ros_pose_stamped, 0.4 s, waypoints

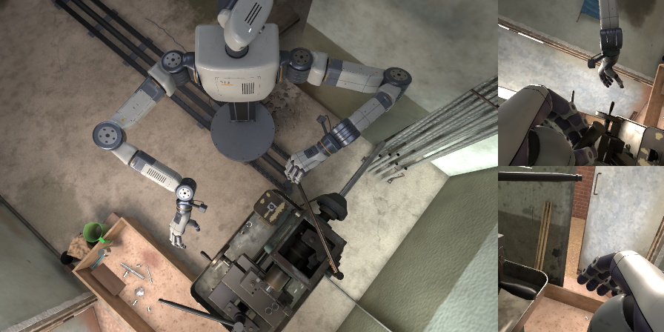R 686 -206 207, 51 24 -82, 72 -64 26, 69, tips 15 5 124, 21 89 125, 4 89 126, -12 90 122, -28 91 109. L 470 192 418, 54 -21 -81, -15 93 -34, 7, tips 17 -34 124, 22 -55 124, 5 -56 123, -12 -51 120, -28 -57 109. Camera 616 35 1408, -18 0 -98, 2 100 0
right_pose: {position: {x: 0.6863, y: -0.2063, z: 0.2073}, orientation: {x: 0.854, y: 0.426, z: 0.298, w: 0.006}}
right_gripper: {position: 0.0695}
right_thumb: {thumb_x: 0.0148, thumb_y: 0.0046, thumb_z: 0.1240}
right_index: {index_x: 0.0213, index_y: 0.0892, index_z: 0.1254}
right_middle: {middle_x: 0.0041, middle_y: 0.0890, middle_z: 0.1255}
right_ring: {ring_x: -0.0122, ring_y: 0.0896, ring_z: 0.1217}
right_little: {little_x: -0.0276, little_y: 0.0910, little_z: 0.1086}
left_pose: {position: {x: 0.4702, y: 0.1919, z: 0.4179}, orientation: {x: -0.120, y: 0.945, z: -0.146, w: 0.267}}
left_gripper: {position: 0.0066}
left_thumb: {thumb_x: 0.0169, thumb_y: -0.0341, thumb_z: 0.1245}
left_index: {index_x: 0.0219, index_y: -0.0554, index_z: 0.1237}
left_middle: {middle_x: 0.0048, middle_y: -0.0559, middle_z: 0.1234}
left_ring: {ring_x: -0.0122, ring_y: -0.0513, ring_z: 0.1197}
left_little: {little_x: -0.0279, little_y: -0.0566, little_z: 0.1090}

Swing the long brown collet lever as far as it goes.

right_pose: {position: {x: 0.6871, y: -0.2105, z: 0.2052}, orientation: {x: 0.854, y: 0.424, z: 0.300, w: 0.002}}
right_gripper: {position: 0.0694}
right_thumb: {thumb_x: 0.0149, thumb_y: 0.0047, thumb_z: 0.1240}
right_index: {index_x: 0.0212, index_y: 0.0886, index_z: 0.1257}
right_middle: {middle_x: 0.0041, middle_y: 0.0889, middle_z: 0.1256}
right_ring: {ring_x: -0.0121, ring_y: 0.0898, ring_z: 0.1217}
right_little: {little_x: -0.0275, little_y: 0.0911, little_z: 0.1088}
left_pose: {position: {x: 0.4826, y: 0.1592, z: 0.4188}, orientation: {x: -0.118, y: 0.945, z: -0.148, w: 0.266}}
left_gripper: {position: 0.0000}
left_thumb: {thumb_x: 0.0190, thumb_y: -0.0712, thumb_z: 0.1053}
left_index: {index_x: 0.0201, index_y: -0.0434, index_z: 0.1184}
left_middle: {middle_x: 0.0048, middle_y: -0.0515, middle_z: 0.1212}
left_ring: {ring_x: -0.0124, ring_y: -0.0517, ring_z: 0.1204}
left_little: {little_x: -0.0278, little_y: -0.0565, little_z: 0.1091}
